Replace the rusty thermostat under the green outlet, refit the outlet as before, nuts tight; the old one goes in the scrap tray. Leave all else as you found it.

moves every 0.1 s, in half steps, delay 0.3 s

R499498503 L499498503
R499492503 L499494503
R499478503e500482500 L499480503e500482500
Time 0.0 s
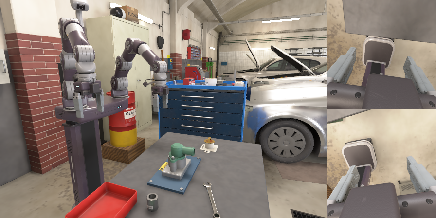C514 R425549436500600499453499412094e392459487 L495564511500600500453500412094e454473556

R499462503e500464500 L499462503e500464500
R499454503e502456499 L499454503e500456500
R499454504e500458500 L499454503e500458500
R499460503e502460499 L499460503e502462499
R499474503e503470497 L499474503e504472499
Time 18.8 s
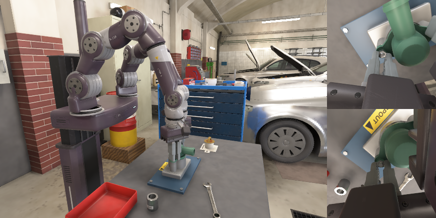C514 R509589414500600500583500556012e478470422 L515590440500600501417501444012e486480476

hold
R499498503500510500500 L499500503500508500500
R496498499500550500500 L502500506500550500500
R491498499499594498500 L506498506500592500500
R487498500499612498500 L508498504500612500500
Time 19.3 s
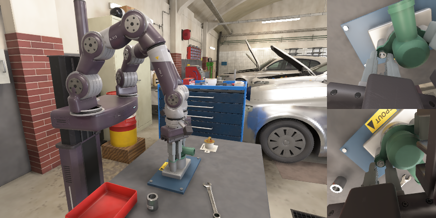C514 R509589414500600500581500558018e478470422 L515590439501600500418500442018e486480476

R488498502500614500500 L507498502502616499500
R489498504501616502500 L508498499499616498500
R489498504499616503500 L508498499500616500500
R490498508498614501500 L508498497500614500500
R491498510500614500500 L506498494499614498500
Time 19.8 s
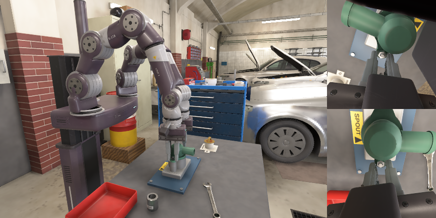C514 R507589413501600500596499472018e477469422 L517590440500600500404500529018e487480476

R493498511500606500500 L504498492499604498500
R496498508500588500482 L501498496500588500482
R498498505500550500500 L499498498500552500500
R497500503500518500500
hold
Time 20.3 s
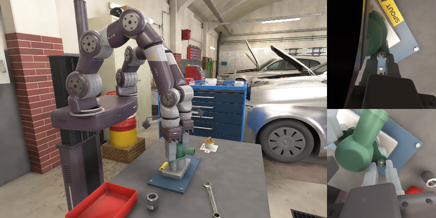C514 R505589415500600500525500403018e476468423 L519590438500600500475500597015e488482476

R499498503
hold
R499498503500492500500 L499498503500492500500
R501498497500450500500 L498498505500452500500
R502498495500408500500 L497498510500408500500
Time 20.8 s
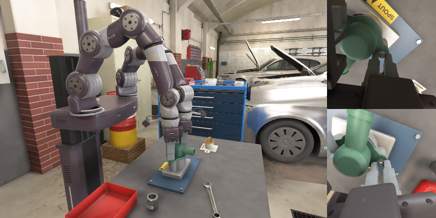C514 R505589416500600500510500401012e476468423 L519590438500600500490500599012e488482476

R504498494500388500500 L493498511500388500500
R507498495500384500500 L493498509500384500500
R508498497500386500500 L490498508500384500500
R510498498501386497500 L489498506500384500500
R509498501501384497500 L488498502500384500500
